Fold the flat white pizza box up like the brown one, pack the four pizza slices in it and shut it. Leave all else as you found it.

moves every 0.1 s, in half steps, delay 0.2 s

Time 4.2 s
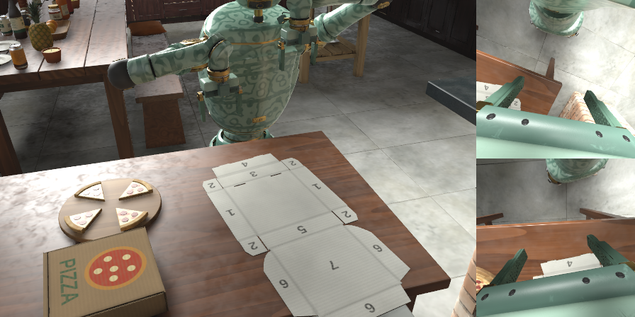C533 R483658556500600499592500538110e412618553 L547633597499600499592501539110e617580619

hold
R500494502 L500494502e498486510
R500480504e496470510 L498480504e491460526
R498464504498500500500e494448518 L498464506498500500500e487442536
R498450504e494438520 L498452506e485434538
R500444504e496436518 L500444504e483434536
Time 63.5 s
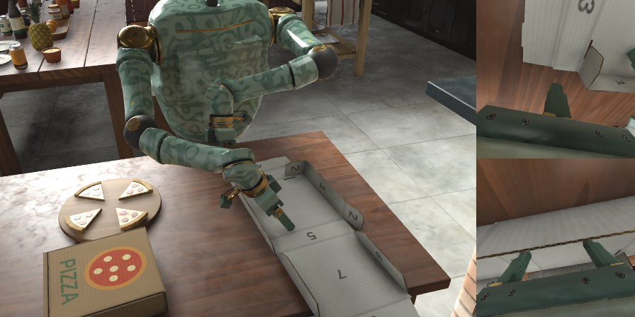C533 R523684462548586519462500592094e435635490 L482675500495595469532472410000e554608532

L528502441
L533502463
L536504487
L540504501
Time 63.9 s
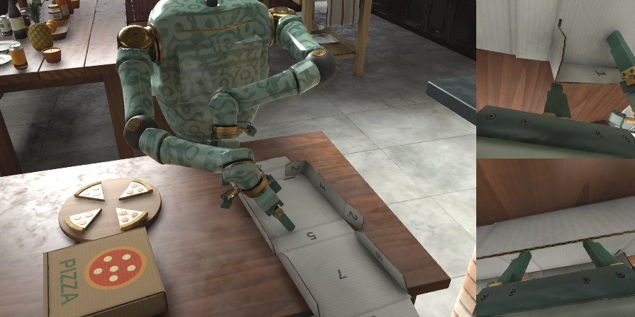C533 R523684462548586519462500592094e435635490 L487675487494594466533469411000e555611533

L526504505
R496524502500500504500 L506502500
L486502505
L469500515
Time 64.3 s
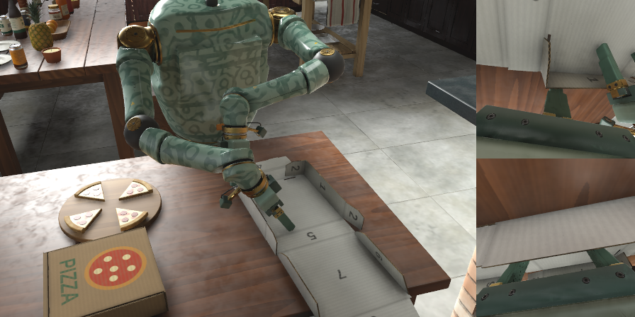C533 R523684462548586519462500592094e435635490 L491676487494594465533469411000e560611534

L469498533
L476498553
L485500570504500500500
L493502580508500498500
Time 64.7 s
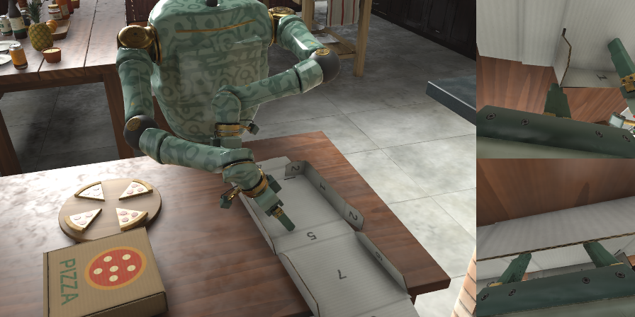C533 R523684462548586519462500592094e435635490 L485675495494594465533469411000e557610533

L511504584514500497500
L527506587520498497500
L537506585524498497500
L539506588526498497500
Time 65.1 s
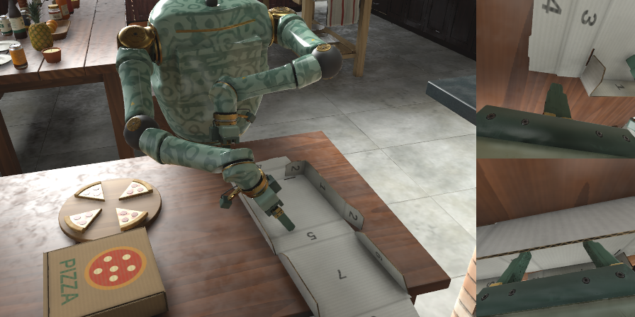C533 R523684462548586519462500592094e435635490 L488676516496597476533478408000e560607534

L539506588526498495500
L539506584526498495500
L533506569522498497500
L524504553518498497500
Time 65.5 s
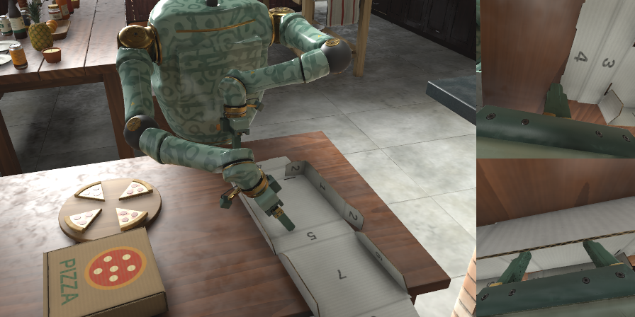C533 R523684462548586519462500592094e435635490 L496677533499600492533493406000e566604536

L513502529
L504500506504500500500
hold
hold
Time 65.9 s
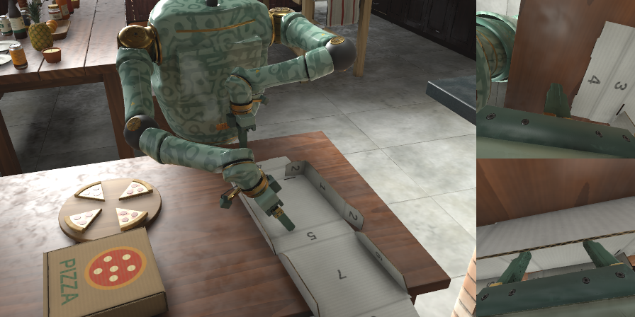C533 R523684462548586519462500592094e435635490 L499678540500600499534499406000e569604537

R498494504500504504500 L500500498500500500540
R500464506500506504500 L500500498500500500540
R504442506500510504500 L500500500500500500540
R500444506500514506500 L500500504500500500539
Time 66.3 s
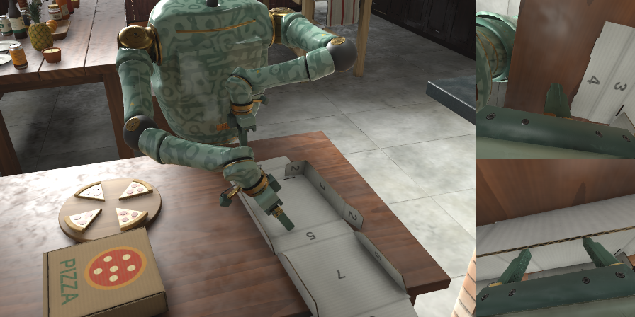C533 R523681462547586518464500593095e434634489 L499678540500600500534500406027e569604537

R494462500500520510500 L500500502
R490476496499524514500
R488480496501528516500
R486480495501530516500
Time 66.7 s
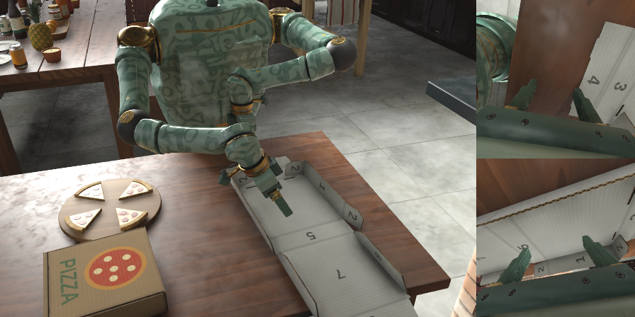C533 R521671462542590510482498598095e432628487 L499678540500600500534500406066e569604538

R486482495499530516500
R486482495499528516500
R486482495501528516500
R486486497501530516500
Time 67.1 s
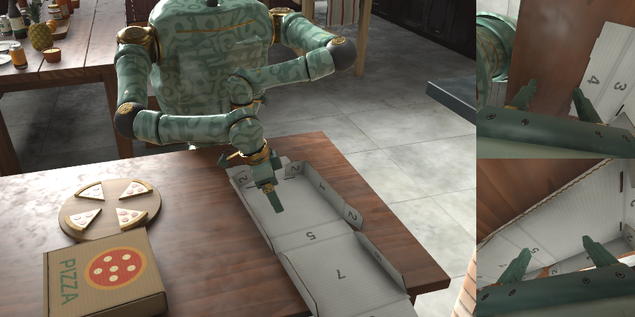C533 R519668461533594502502497600095e432622485 L499678540500600500534500406066e569604538

R486494497499530518500
R486500497499530518500
R486504497501530516500
R486504497501530516500
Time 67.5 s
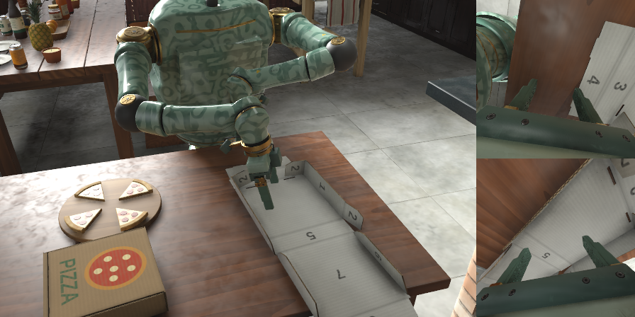C533 R516666460520598495526499597095e435617484 L499678540500600500534500406066e569604538

R486502495499528516500
R486504497499528518500
R486504497499530518500
R486504499501530516500
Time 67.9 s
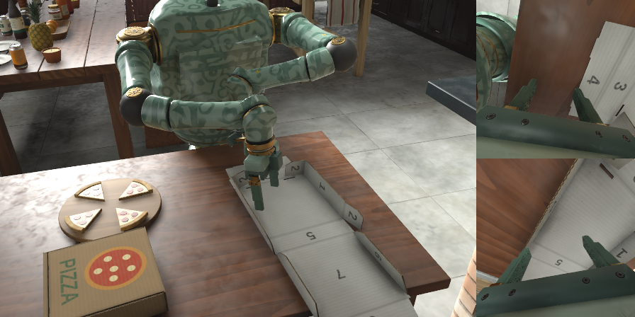C533 R512667459505600492550505587095e439613484 L499678540500600500534500406066e569604538

R488504500501524514500
R490510500500518510500
R494532502500510506500
R498554502500504502500
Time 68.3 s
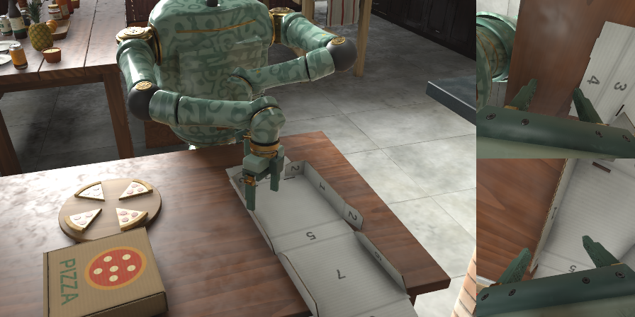C533 R510669458494600492563510577095e443611484 L499678540500600500534500406066e569604538

R500562500500502500500
R500558500
R500548502
R500536502
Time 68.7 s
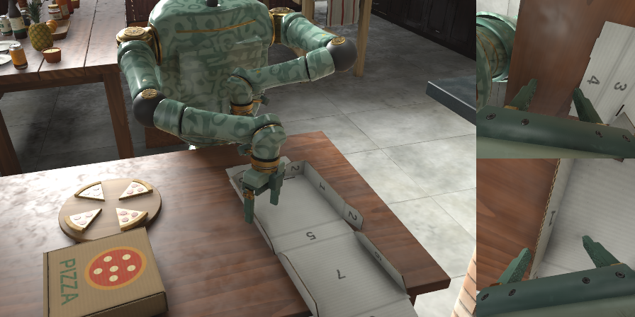C533 R510681458493599492564510576095e445618486 L499678540500600500534500406066e569604538

R502520500500494500500
R504518496498486502500
R508518494498478502500
R510520492498472502500
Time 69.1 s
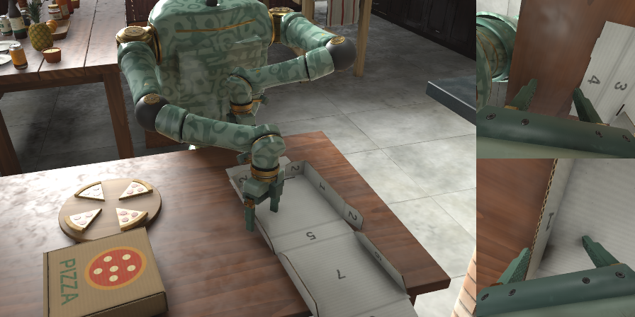C533 R510684458495600493560509579094e445620487 L499678540500600500534500406066e569604538

R510518492496472504500
R508518494494476504500
R504518496494486504500
hold
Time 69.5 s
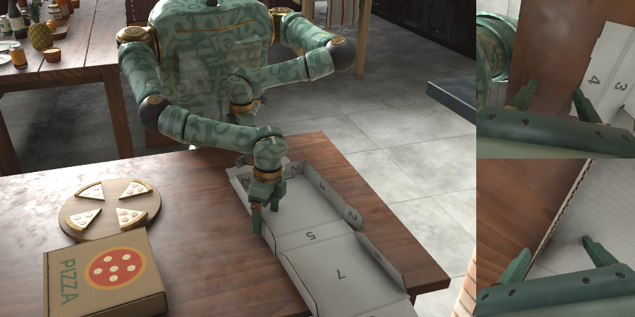C533 R513684457497600493544507590095e447621488 L499678540500600500534500406066e569604538

hold
L498512498e498516500
L496522496e494526500
L498528496
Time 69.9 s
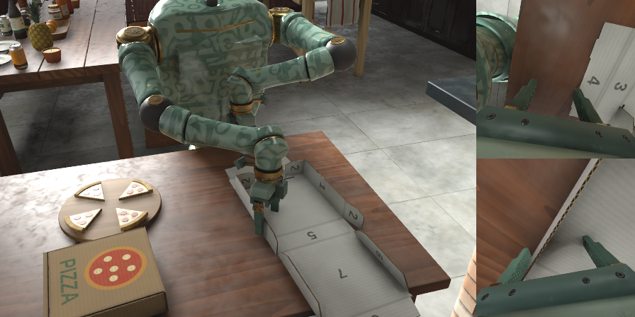C533 R513684457497600493544507590095e448621488 L498679540500600500534500406066e569605538

L502528496
L504524494
L504520492
R498518498 L504512488
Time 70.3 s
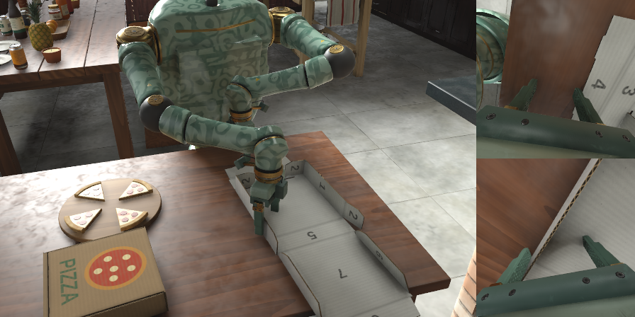C533 R513684457497600493544507590095e448621488 L498685539500600500534500406066e568610538

L507508484
L507504480
L507498480
L504488488
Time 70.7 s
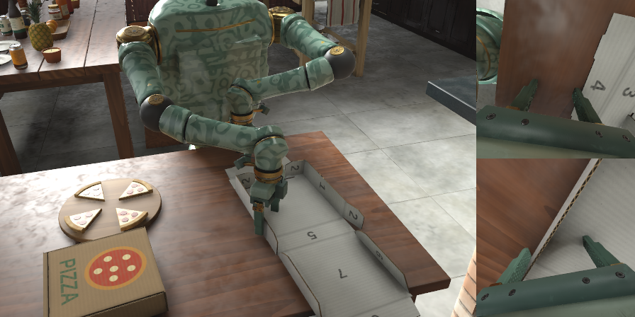C533 R513684457497600493544507590095e448621488 L499685538500600500534500406064e569611538

L504480488
L504478488
L504482488
L502496492
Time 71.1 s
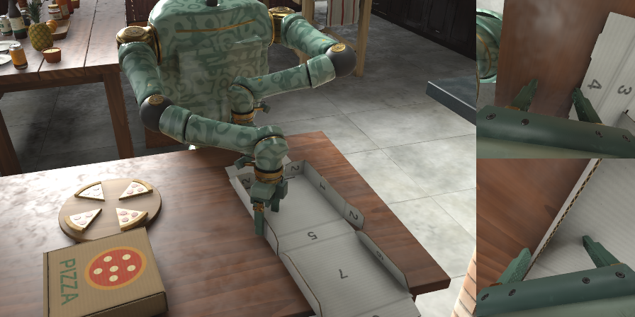C533 R513684457497600493543508590095e448621488 L499682537500600501534501406064e569608538

L500512498
L498514508
L495510514
L496514512
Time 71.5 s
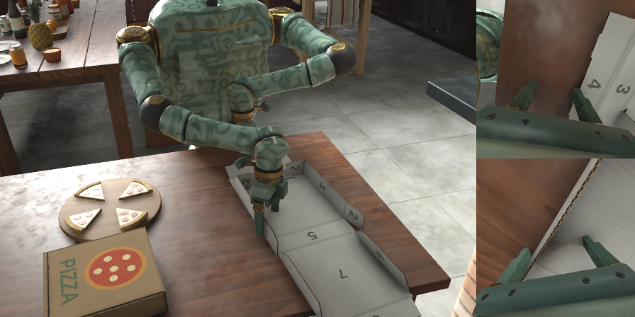C533 R513684457497600493543508590095e448621488 L499683538500600500534500406066e569608538

L498518504
L502512494
L507506484
L509502482
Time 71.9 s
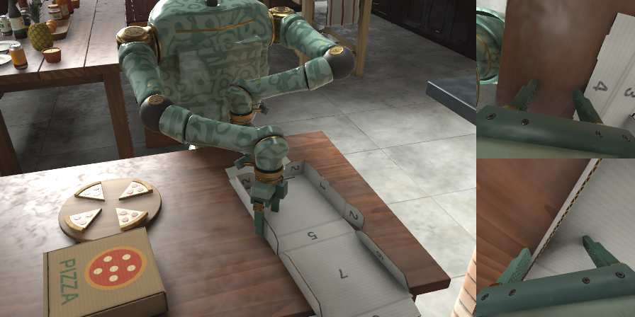C533 R513684457497600493543508590095e448621488 L498685539500600500534500406065e568610538

L507496482
L504484488
L504474488
L505468486
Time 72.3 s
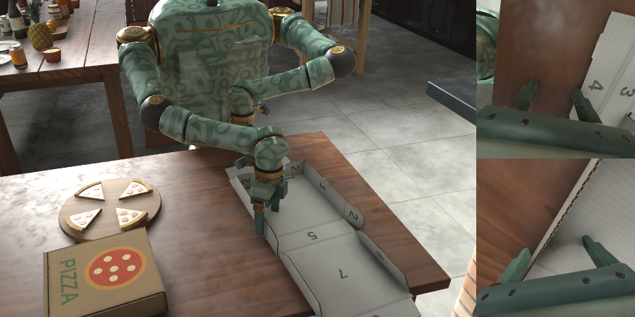C533 R513684457497600493543508590095e448621488 L499684537500600501534501406064e569609538

L507464482e506476502
L509460474e510474504
L513458468e510468504
L517460465e514470507
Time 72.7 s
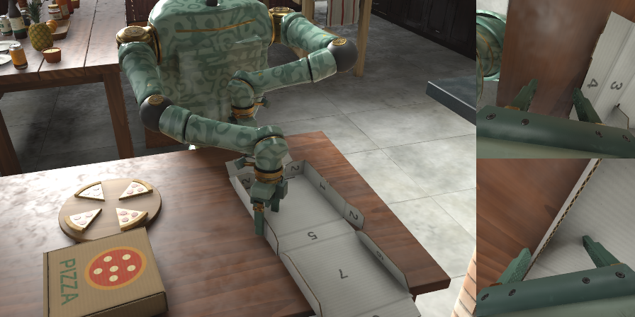C533 R513684457498600493543508590095e448621488 L500676535500600501534501406064e570603538

L521464463
L525468461
L528472459
L528476457500498498500
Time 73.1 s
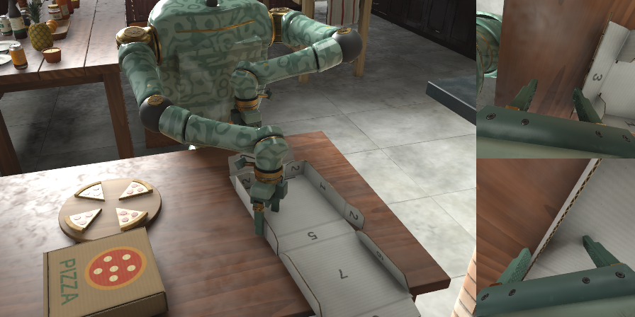C533 R513684457498600493544508590095e448621488 L503668528499600500534500406065e573597540

L530482455
L530488453
L532492455
L532498455
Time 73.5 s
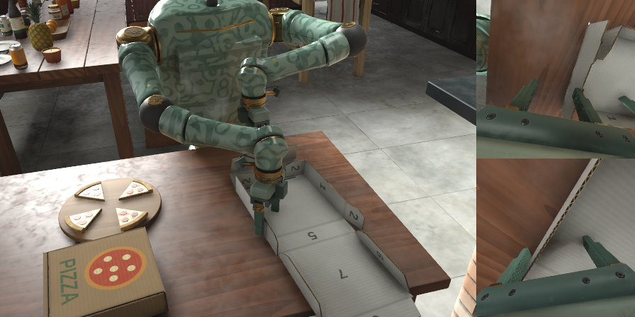C533 R513684457498600493544508590095e448621488 L510663518500600500534501406065e576595542

L530502455
L526508457
L523516463498498498500
L517522473486500493500
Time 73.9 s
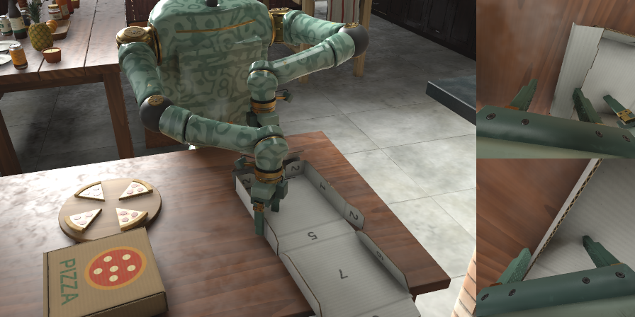C533 R513684457498600493544508590095e448621488 L514664509500600500534500406065e577597543

L513526480472500489500
L507530486466500487500
L504530490466500487500e496520498
L504528494466500489500
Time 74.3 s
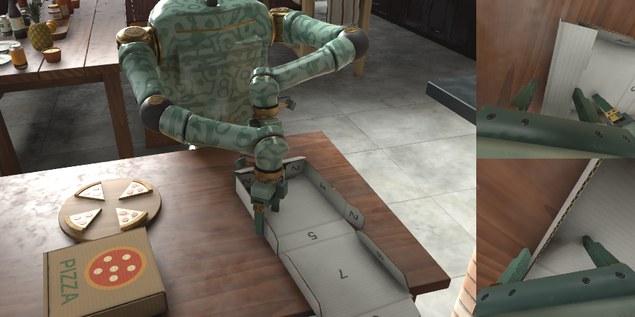C533 R513684457497600493544508590095e448621488 L517669505507598483533481407066e578599543

L504524494468500489500
L502520498482500493500
L500518502
hold
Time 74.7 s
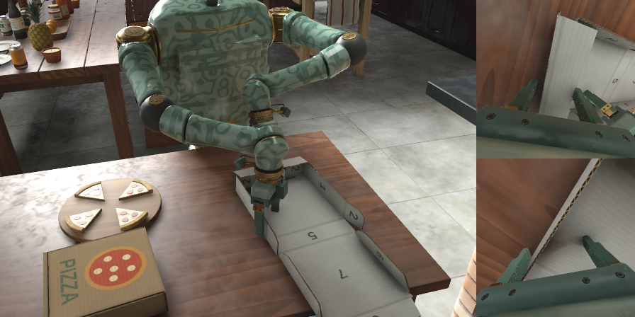C533 R513684457497600493544508590095e448621488 L517674504514591461531459414066e577603542

hold
L504504488506500500469
L509500478508500502500
L507504486514500505500
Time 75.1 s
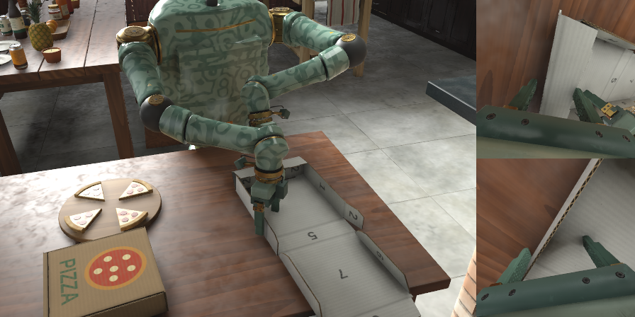C533 R513684457497600493544508590095e448621488 L517673503514591460531458415052e577603542

L504506488516500505500
L502510494520500507500
L502512498524500511500
L502514504521500515500
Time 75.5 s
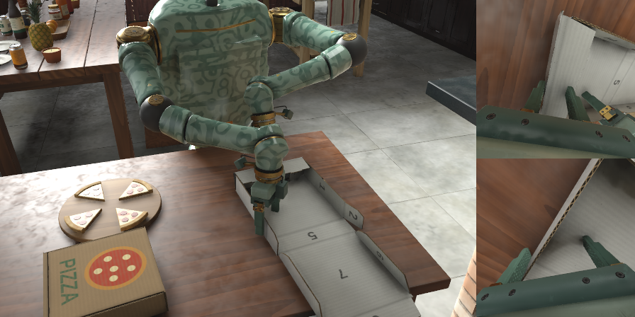C533 R513684457498600493544508590095e448621488 L518673501510596472532470410038e577603543

L502520508517502519500
L502526510515502523500
L504532510513502528500
L510538510513502530500
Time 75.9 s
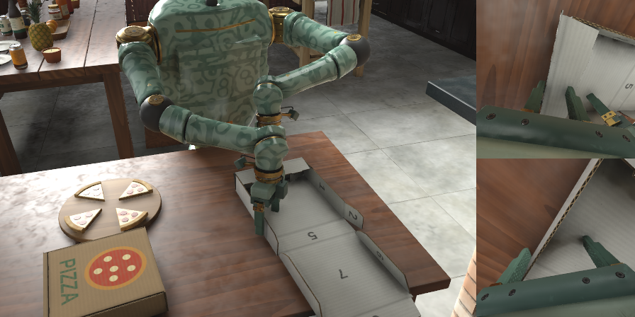C533 R513684457498600493544508590095e448621488 L518673501496598479534482408038e582606546

L518546513515502529500
L527556515517502529500
R502504496500500500500 L502504496500498496500
hold
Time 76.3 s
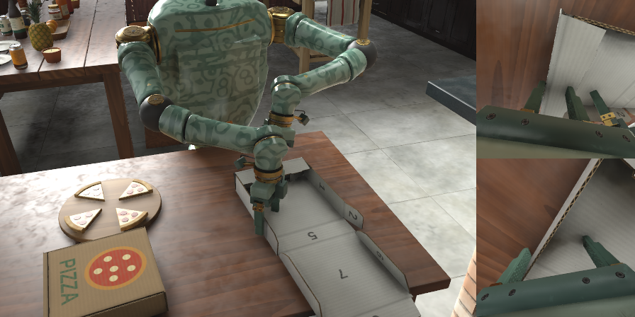C533 R513684457498600492544508589095e448621488 L518672501475595481532489406038e590612555

R502504494498498502500
L496504494501494480500
hold
hold
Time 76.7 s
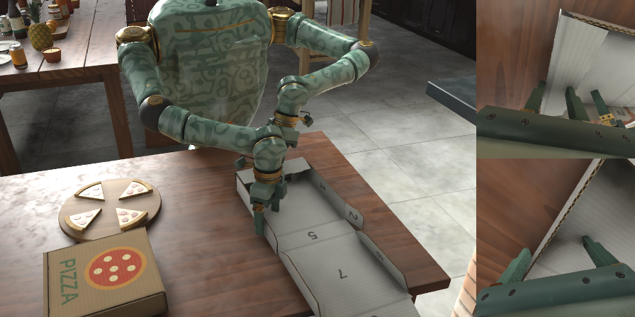C533 R514684456498600494544506590095e448621488 L519672501483596478533484407037e589610553

L500506502
R500502500 L500504502504500500500
hold
R498506500496500504500 L492500500502498494500
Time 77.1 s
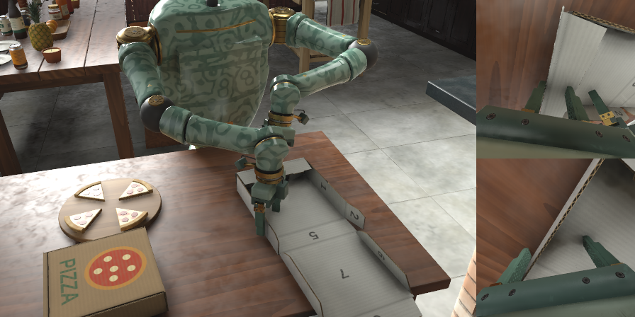C533 R514684456498600494543507590095e448621488 L519672501484596479534485407036e588609551

R496508498494500508500 L480492497501496482500
R494514498494502508500 L478490497495494474500
R492518500496506506500 L488494502489496472500
R490520500496508504500 L496498504483498471503
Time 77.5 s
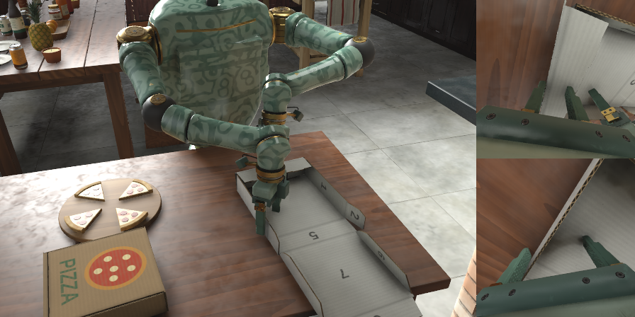C533 R514684456496600492544509589095e449621488 L516671501496597477534480408036e581605546

R492520500496506504500 L502498502479496471500
R492520500496504504500 L506498500477496473500
L508496498475498477500
R494520498496498506500 L510498494475498481500
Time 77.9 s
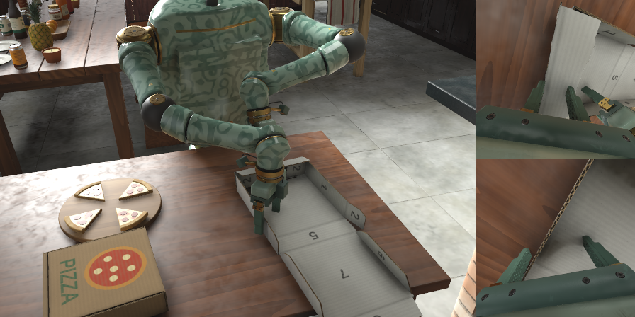C533 R513684457496600492548509587095e448621488 L516670502518591462530459414039e573598540

R496520498496496506500 L508502490477500485500
R496520496494494506500 L509504486482502491500
R496520496494492506500 L509506486
L506506488
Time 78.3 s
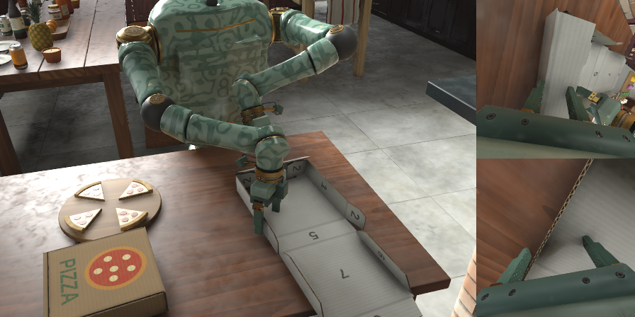C533 R513684457497600492546509588095e448621488 L517669500527580446525441423039e568596537

hold
R496520498496496506500 L504508496
hold
L504508498502498498518
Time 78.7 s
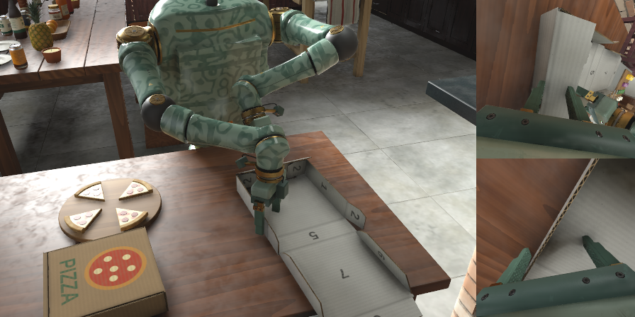C533 R513684456497600492545508589095e449621488 L517669499527580446525440424038e569596538

L504506502508500506500
L504510512517502519500
L502504510523500523500
L500504506529500517500
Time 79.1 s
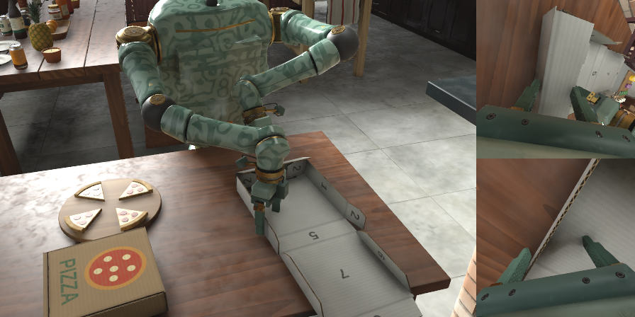C533 R513684456497600493545508589095e449621488 L517669501520586453529449419056e572597540

L500508500528500511500
L500512496520500509500
L502514496510500504500
L502516496
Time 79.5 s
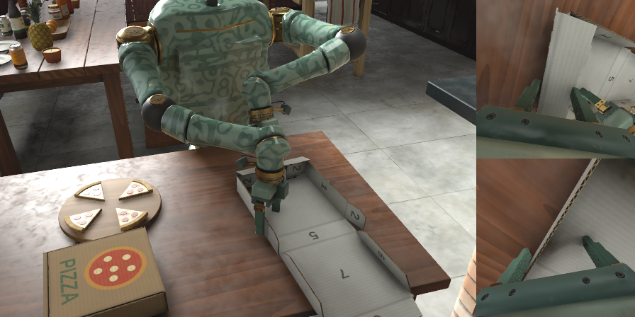C533 R513684456497600493545508589095e449621488 L517670501513594467532465412056e576599542

L502512496
hold
L502504498
hold
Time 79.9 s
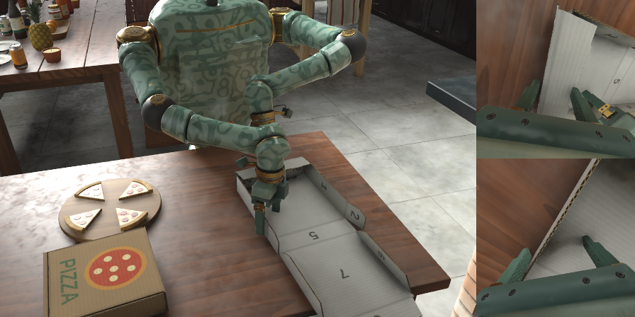C533 R513684456497600493545508589095e449621488 L518672501512594468532466412056e576600542

hold
L502498498498500498483
L504494498494500498500
L502494498490500496500
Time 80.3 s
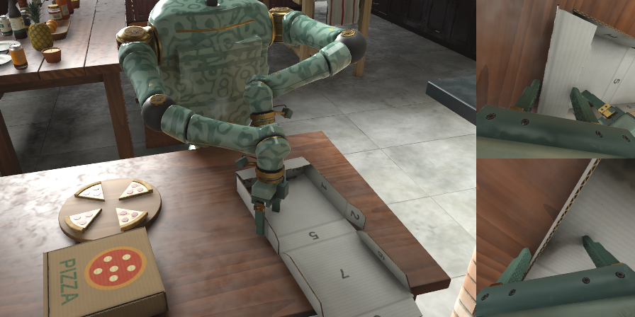C533 R513684456497600493545508589095e449621488 L518672501513594467532465412056e576600542

L502498496488500496500
L502500494
L502502492
L504504490
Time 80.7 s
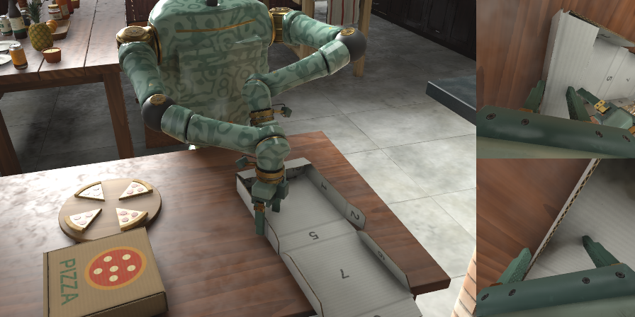C533 R513684456497600493544508589095e449621488 L518671500515591461531458415040e576599542

L504508492
L502512494506500502500
L502516496512500504500
L502518496518498507500
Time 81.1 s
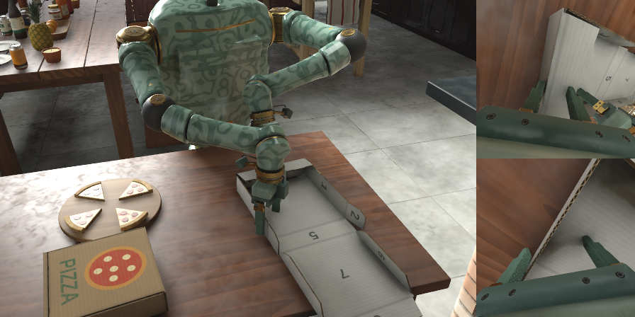C533 R513684456497600493544508589095e449621488 L519672499514592464532461413040e576600542

L502518498524498507500
L500516500524500509500
L500516500522500509500
L500512498514500505500
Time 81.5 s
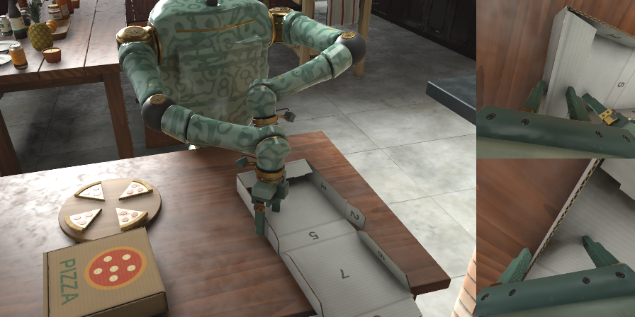C533 R513684456497600493544508589095e449621488 L519675499509597477533475409040e576602542

hold
hold
L500510500504502512494
L500514502505502526500
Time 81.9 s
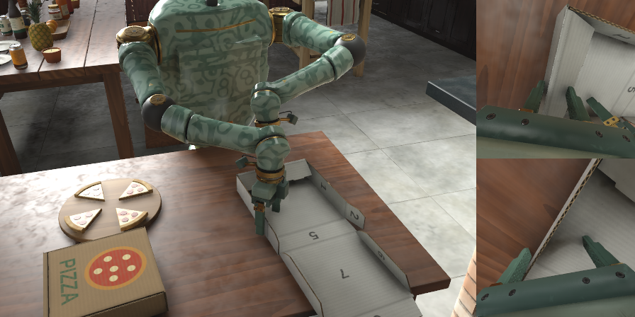C533 R513684456497600493544508589095e449621488 L519676499506598482534481408040e576603542

L506518508507502532500
L514520513507502532500
L517520521509502532500
L519518525509502530500
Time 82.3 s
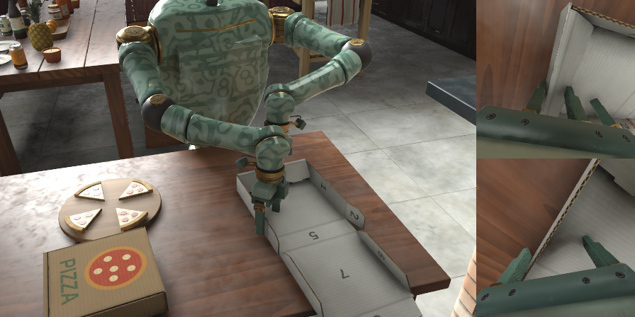C533 R513684456497600493544508589095e449621488 L520678500486598485535491407034e585610549

L513516524505500522500
L505512522501500514500
L501510518
hold
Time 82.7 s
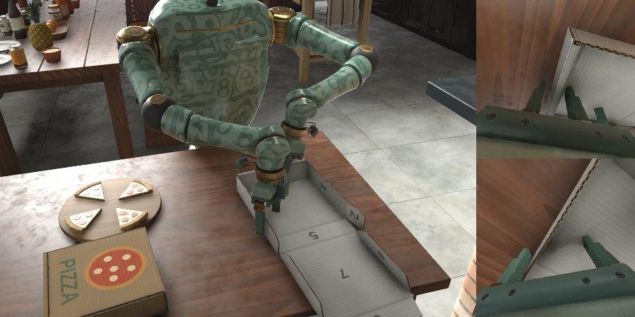C533 R513684457497600493544507589095e449621488 L523680503469594487535498406036e593616558

L500510510
hold
L500510510506500500464
hold
L502512508
hold
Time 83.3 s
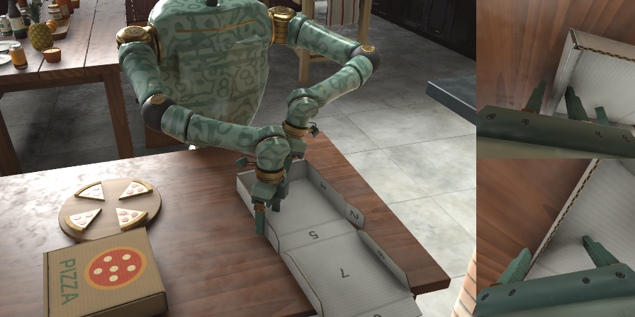C533 R513684457497600493544508589095e449621488 L522680504469594487534498406036e593616559

hold
hold
hold
hold
L498512512
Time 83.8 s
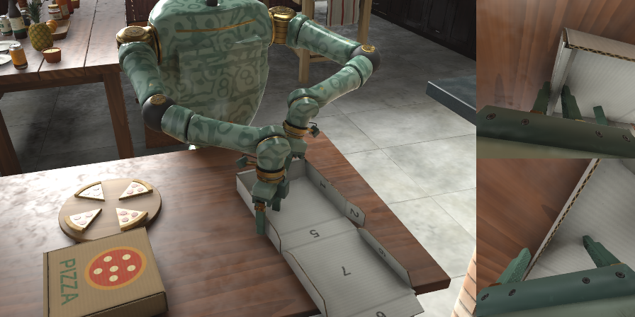C533 R514684457497600494543507590096e449621489 L523680503469594486535497406021e593617559

hold
hold
hold
hold
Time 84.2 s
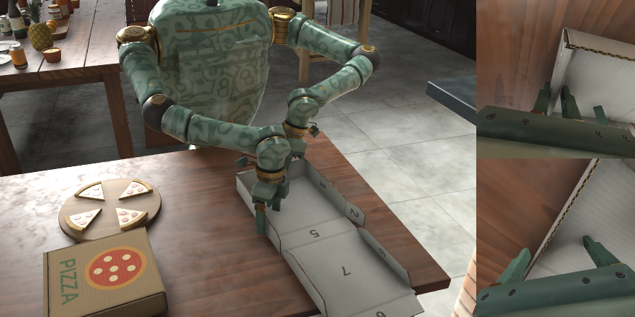C533 R514684457497600494543507590096e449621489 L523680504469594485535497406020e593617559

hold
hold
L498508510
L498506510
